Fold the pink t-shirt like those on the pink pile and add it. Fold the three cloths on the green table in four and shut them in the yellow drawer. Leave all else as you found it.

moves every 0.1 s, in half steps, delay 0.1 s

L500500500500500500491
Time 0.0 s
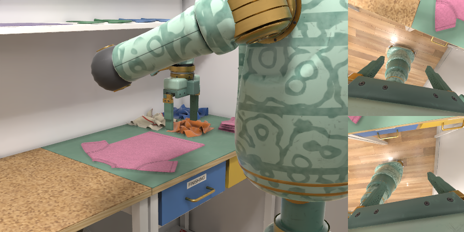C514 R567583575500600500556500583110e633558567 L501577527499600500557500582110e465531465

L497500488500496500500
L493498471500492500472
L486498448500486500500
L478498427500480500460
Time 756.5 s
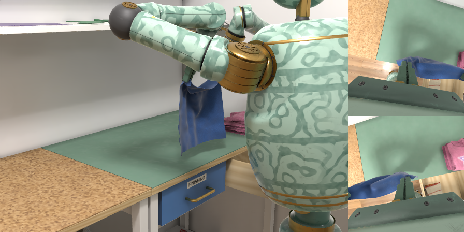C514 R537557616468590528566500575002e604532646 L507556583468590528566500575002e467508525

R540502468489500486500 L539502464489500486500
R537502466488500484500 L537504464488498484500e505496503
R537506466486500483500 L537508466486498483500e501502504
R536510469484500483500 L535512467483500481500e497510503
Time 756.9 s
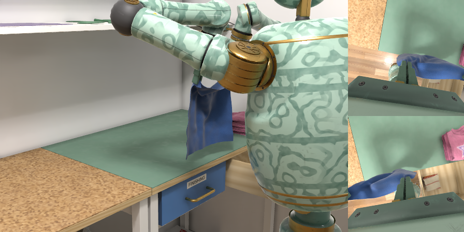C514 R546557609478595520566500575002e607526647 L516557575477595520566500576002e468506525

R525518477486500485500 L525522477486500485500
R513528487491500488500 L514532489491500490500
R505538495 L505540495495500495500
R503544497498498499500 L503544495497500497500
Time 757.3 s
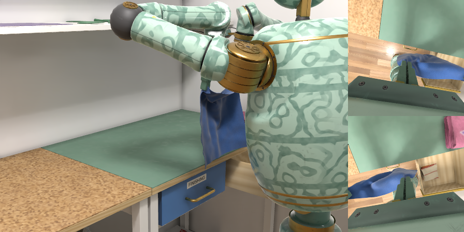C514 R550562604488599512566500575002e607528647 L521563571487598511566500575002e466511527

R503544497e500548502 L503544497
R501546498 L503544497
R501546498500500500500 L501546498
R501546498 L501546498
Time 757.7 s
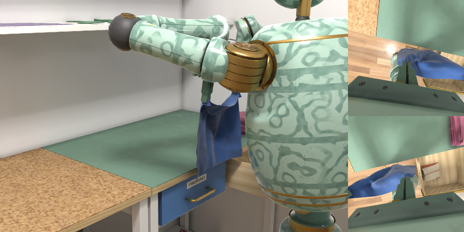C514 R551573604488599511565500576002e607538647 L521573570488599510566500575002e465518529

R501544498 L501544498e496544509
R502546500500500500500 L501544498
R502546500e507550494 L500544500
R498544500e506550492 L500544500
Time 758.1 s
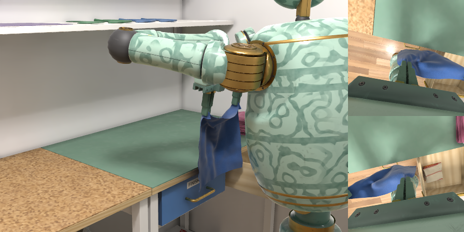C514 R551583604488599510566500575002e608548647 L521583570488599510566500575002e464527530

R493542506e506546490 L495542503500500500500
R488542511e506544490 L488540509
R483540514e504544489 L481538515
R479536517e501542487 L478536520
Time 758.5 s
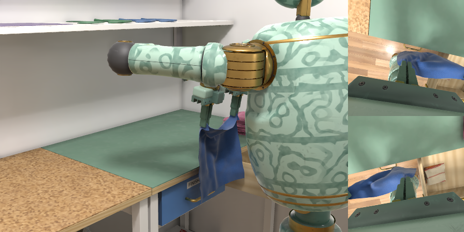C514 R549593606488599510566500575002e609558644 L519593572488599510566500575002e463536529

R478532520502500501500 L476532520502500501500
R476530522 L474530521
R475528523 L475528523
R473526523500500502500 L473526525502500501500
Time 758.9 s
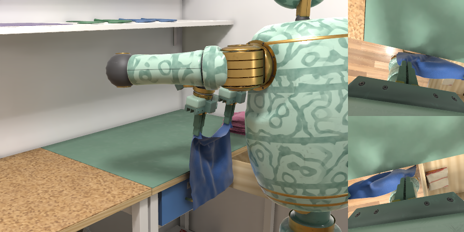C514 R544600610488599511566500575002e609565642 L514600576487599511566500575002e463542527

R471524525503500503500 L471524525
R471524525e495532481 L471524525
R471522525e493532481 L471522525502500501500
R469520526 L469520526503500503500
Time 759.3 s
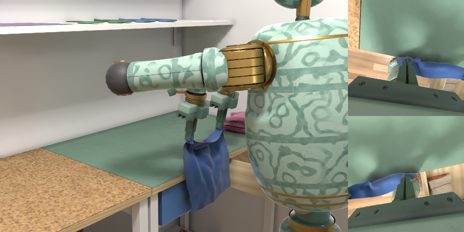C514 R537605616487598512566500575002e608571638 L507605582487598511566500575002e463547525

R470518528502500501500 L467518526
R468516528503500503500 L468516528
R468512528 L468514528502500501500
R468510528 L468510530
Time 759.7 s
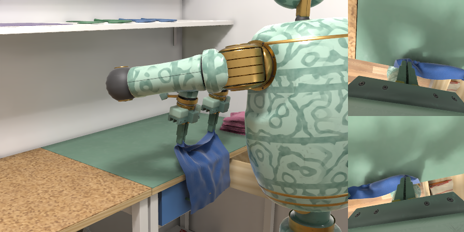C514 R530609622486598513566500575002e604574635 L500610588486598512566500575002e463550525

R466506529503500503500 L466506531502500501500
R466504529 L464502531503500503500
R466498529503500503500e478504487 L466498529503500505500
R466494531503500505500 L466494531505500505500
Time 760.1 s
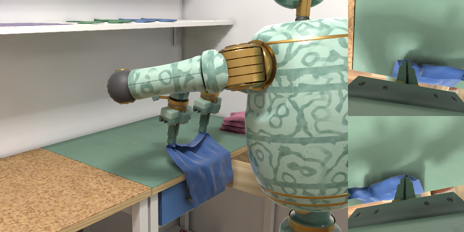C514 R522611629484598514566500575002e599575632 L493611595484598514566500575002e464551526

R464492531506500507500 L464492531505500505500
R464490531506500507500 L464492531505500505500
R466490529505500505500 L466490531505500505500
R466488529505500505500 L466488529505500505500
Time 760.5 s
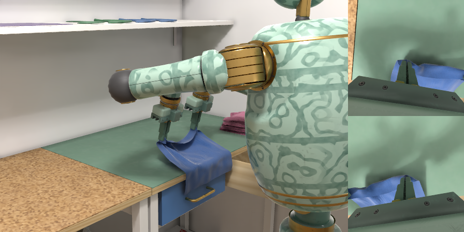C514 R515609636481597517566500575002e595573631 L485610602481597517566500575002e464551528

R466486531505500505500 L466488529505500505500
R466486529503498505500 L466486531505500505500
R466484529504498507500 L464484531506500507500
R466484529506500507500 L466484529506498507500
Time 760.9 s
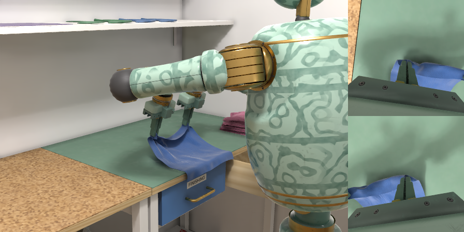C514 R507607642477595519565500576002e589569629 L477607609477595520566500575002e465550530

R468482528506500507500 L468482528505498505500
R469480526506500507500 L468480528505500505500
R476482522505500505500 L475482523503500505500
R483484514503500503500 L483486514503500505500
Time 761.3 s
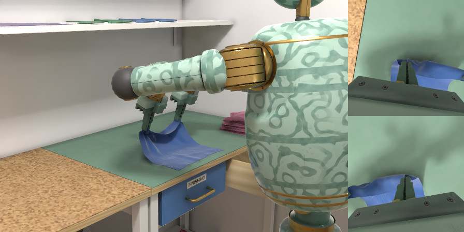C514 R500604648473594523566500576002e586566628 L471604614474594523566500575002e466549532

R492492508 L491490506
R497496503502500501500
hold
R501498498 L502500500
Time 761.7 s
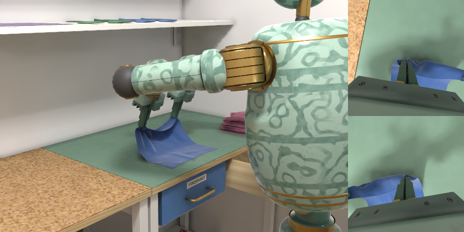C514 R498602650472593525566500575002e584564628 L468602616472593524566500575002e466548533

hold
hold
R507500494 L507500494
R514500490500500502500 L514500489502500501500
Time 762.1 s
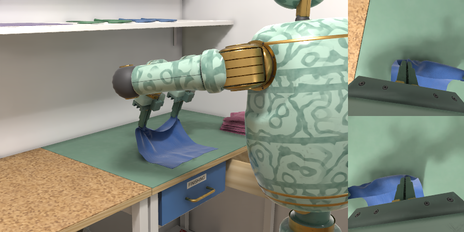C514 R498602650472593525566500575002e584565628 L469602616472593524566500575002e466549532

R521502487503500503500 L519500485503500503500
R527502483503500503500 L524502482503500505500
R528504481503500503500 L528504479503500505500
R528506479503500503500 L528504479503500503500
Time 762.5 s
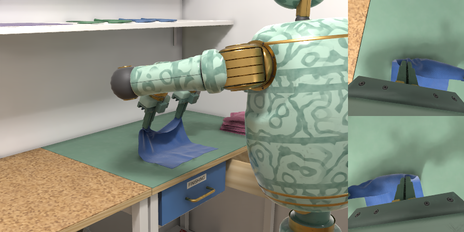C514 R504602646469591527566500575002e591569630 L474603612469591527566500575002e465549530

R526506481503500505500 L526506479503500503500
R526508481503500505500 L526506479505500503500
R526508481503500503500 L528508481505500503500
R526508481503500503500 L526510481503500503500
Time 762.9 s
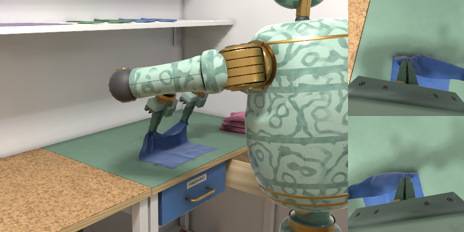C514 R509604642466589529566501575002e598574632 L479604608467589530566499575002e464550527

R527512483 L526512481501500504500
R526514481502500501500 L526512481501500504500
R524514482502500501500 L524514482502500501500
R524516482503500503500 L524516482502500501500
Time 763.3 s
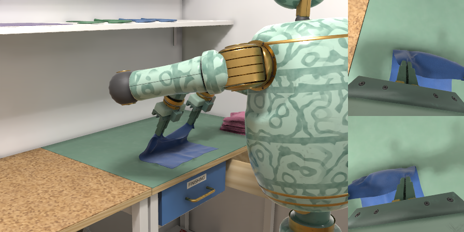C514 R515607638464588531566500575002e603578632 L485607604465588531566500575002e465552527

R524518482 L524518482503500503500
R523518484502500501500 L523518484
R521520485502500501500 L523520482
R521520483 L523522482500500502500
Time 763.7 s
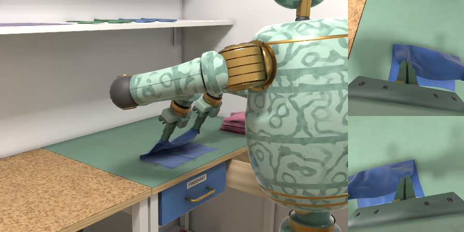C514 R520611635463587532566500575002e609582631 L490612600463587533566500575002e465555526

R521522483 L521522485
R521524485 L521522485
R519526483 L521524483
R517524484 L517524484
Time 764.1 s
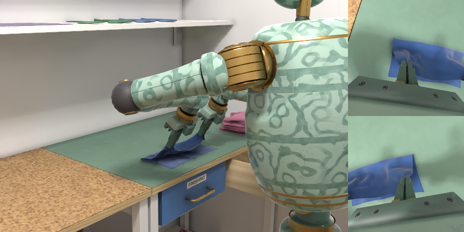C514 R524617631463587532566500575002e613585630 L494617597462587533566500575002e466559526

R513520487 L511520487
R508514492 L510516489
R505508497 L505508495
hold
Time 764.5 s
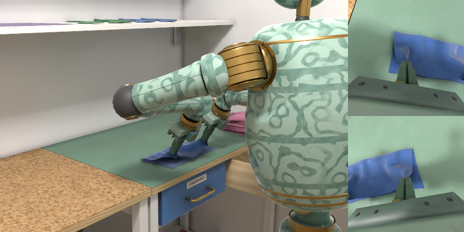C514 R526620629463587532566500575002e615587629 L496620595462587533566500575002e467561526

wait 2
R500500502 L500500498
R501500504502500501500 L497500497
R503504505 L495504497
R503506505 L495506497
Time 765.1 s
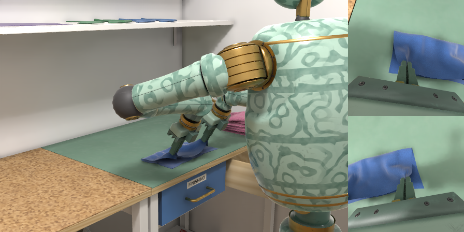C514 R526621630462587533566500575002e616587629 L496621595462587533566500575002e467562525

R503510503 L497510497
R500512500 L500512498502498500500
R499512496 L502510501
R499510494 L502510501500500500500
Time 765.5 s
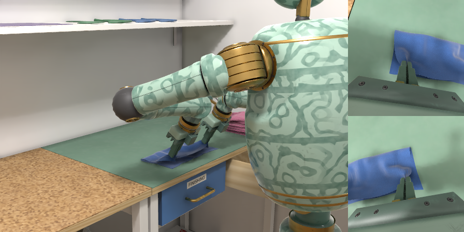C514 R527623631462586533566500575002e617588628 L495623594462586533566500575002e467563524

R499510496 L502512501
R499512496 L504512501
R499512496 L504510501
R499510496 L504510501
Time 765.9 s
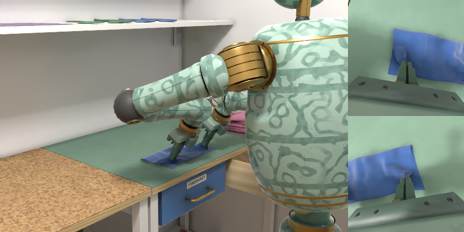C514 R526626630462586533566500575002e617589628 L496626595463587533566500575002e468565525

R500508498 L502508501
R500506498 L500506502
hold
hold
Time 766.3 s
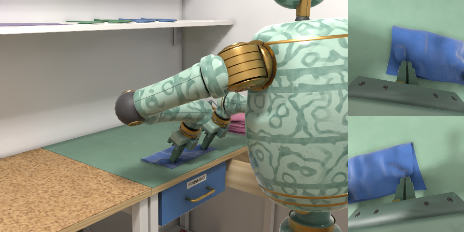C514 R526628630462586533566500575002e617589627 L496627595463587533566500575002e468565525

hold
R502500501500500500510 L499502496500500500507
R503502505500500500512 L497502495500500500512
R505500505 L497502495
R505498505500500500506 L497500495500500500506
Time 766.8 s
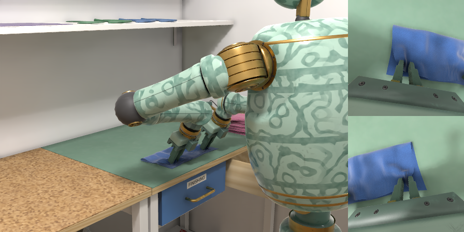C514 R526628630462587533566500575014e617589627 L495628595462587533566500575014e468565524

R505500505 L496500493
R505500505500500502507 L496500493500500500506
R505498505 L497500495
R505500505500500500506 L497500495500500500507
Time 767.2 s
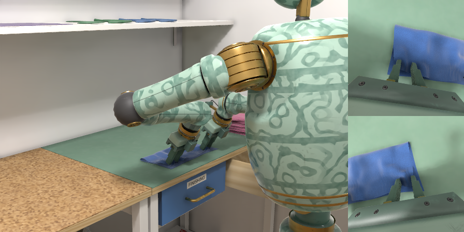C514 R528628631462586533566500575027e619589628 L495628594463587533566500575026e468565523

R505500505 L494500493
R505500505500500500506 L494500493500500500506
R505498505 L497500495
R505500505 L497500495
